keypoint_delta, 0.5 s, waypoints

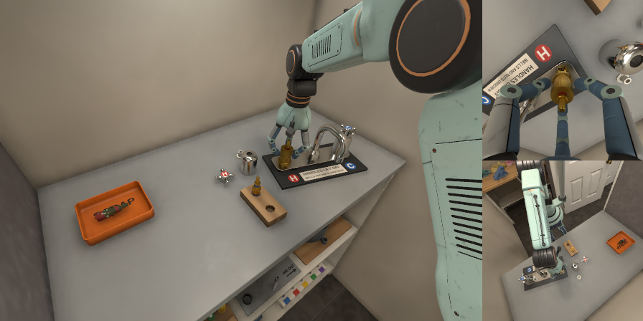R 156 420 559, 0 100 0, -69 0 72, 44, tips 0 -30 147, 26 15 147, -26 15 146. Base. Camera 490, 3 64 77, 100 -5 0

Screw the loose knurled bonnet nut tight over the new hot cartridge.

R501500499512501562486501442t500500500i500500500m501500500 B500500500
